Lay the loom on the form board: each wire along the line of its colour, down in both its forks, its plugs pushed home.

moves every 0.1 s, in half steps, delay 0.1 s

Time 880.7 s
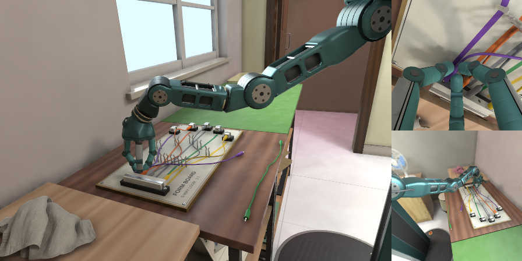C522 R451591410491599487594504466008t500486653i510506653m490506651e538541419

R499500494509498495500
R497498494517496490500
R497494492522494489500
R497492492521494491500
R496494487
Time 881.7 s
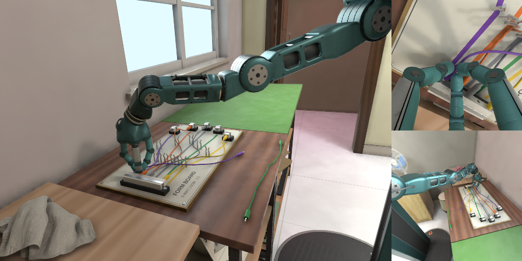C522 R451590409499600503595502469006t500487653i508505652m491505651e533528414

R494496485497498506500
R492494483499498510500
R491494479496500512500
R489492474497500510500t500508496i491495495m504497497
R487492472497498510500t500509496i489494494m506497497
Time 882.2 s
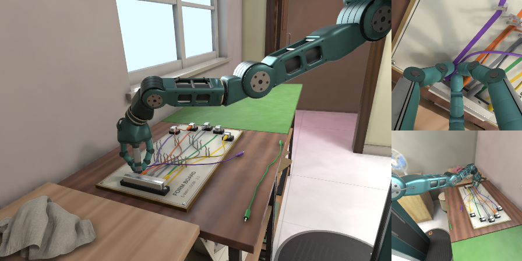C522 R451590408494600503595506469007t500487653i509505653m490506651e536533414

R487492472t500510495i488493493m507496496
R489494474495498507500t500510495i486492492m508495495
Rt500511495i485491491m509495494
R489496474t500511494i484491490m510494493
Rt500512494i483490489m511494493
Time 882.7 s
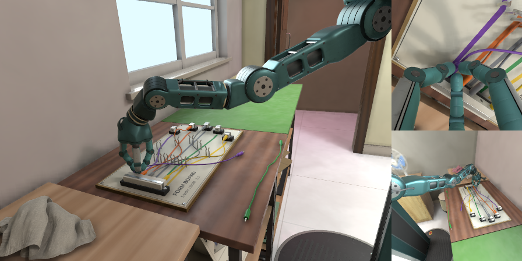C522 R451590408491600503595509470006t500488652i510506653m490506651e537535413

Rt500513493i482489488m512493492
Rt500514493i481489488m513492491
R490498481t500512494i482490489m512493492
R497500490t500506497i490494494m506497496
R502502496t500497500i501500498m498501500
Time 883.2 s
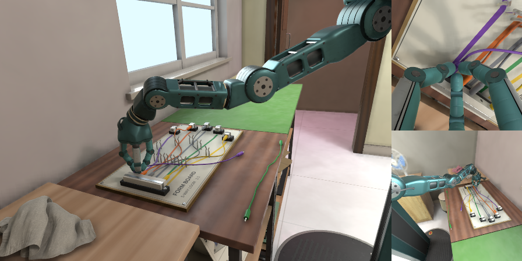C522 R451590408491600503595509470006t500489652i510506653m490505651e537535413

R502502500496500499500t500494500i505503499m495503501
R504504502494502497500t500494500i506503499m493504502
R503506504494502497500
R505510509494502497500i502501501m494504503
R505512511495502495500t500501500m493504503
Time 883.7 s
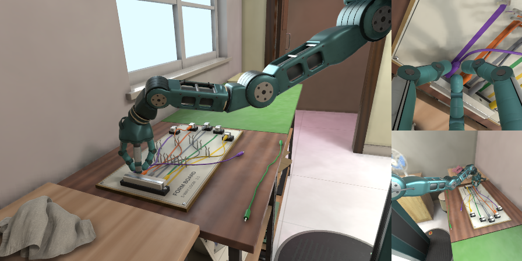C522 R451590408491600499595508469016t500482652i515509652m489507651e538539415

R505512509t500501500m493504503
Rm493504503
Rm493504503
hold
R506510499m493504503
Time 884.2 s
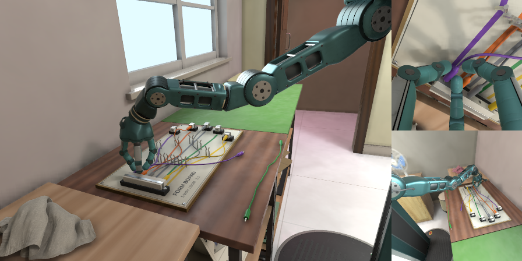C522 R451590409492600496594506467017t500482652i515509653m486508651e537538417

Rt500505500i495497500m501500502
Rm502499501
Rt500505500i495497500m502499501
R506508501t500499499i494497499m498501500
Rt500499499i494496499
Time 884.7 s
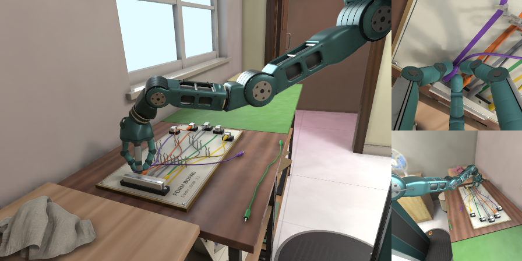C522 R451591409492600496594506467011t500485653i512507653m489507652e537538417

Ri494496499
Rt500501500i497499499m498501501
Rt500512495i485491490m511494494
Rt500523487i472484477m524486483
Rt500531480i464479465m532482472
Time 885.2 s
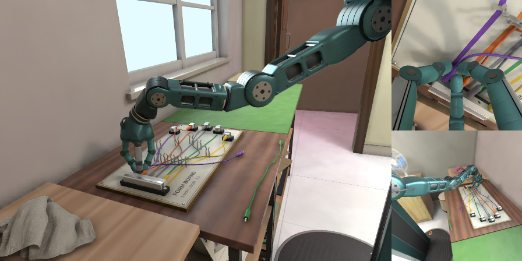C522 R452591409492600497594506467005t500484652i507504652m492505649e538539416

Rt500531480m529483474
R502504498t500527484i471483474m525485479
Rt500523487i476486479m521488484
Rt500519490i480488484m517490488
R504504499t500515493i484491489m512493492
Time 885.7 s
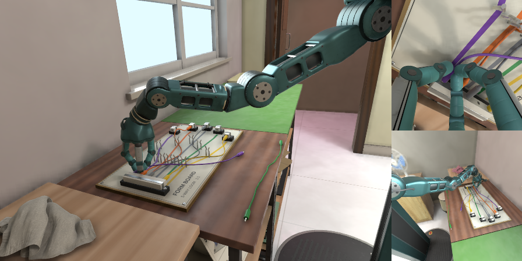C522 R452591409492600497594506467002t500485652i505503651m493504649e538539416

Rt500511495i489494493m507496496
Rt500507497i494497496m502499499
Ri495497497
Rt500507498m501499500
hold
Rt500507497
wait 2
R501504494
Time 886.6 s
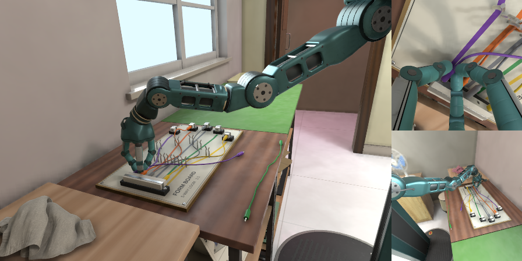C522 R452591409492600497594506467005t500484653i506503652m492504650e538539416

R499502490
R496500483
R493498477
R491498473498498502500
R490498470
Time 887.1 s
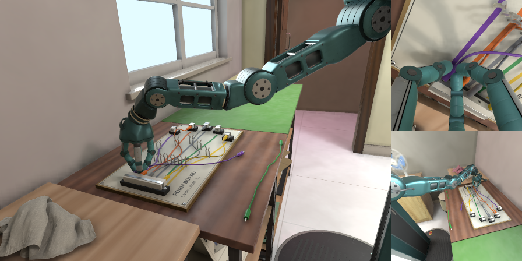C522 R451591409493600498594506467005t500484653i507504652m493504650e537537416

R488498466498498504500t500508497i491495495m503498499
R489498464t500509496i490494494m504498498
R490500468496498503500t500510496i488493493m505497497
hold
Rt500512495i486492492m506496496
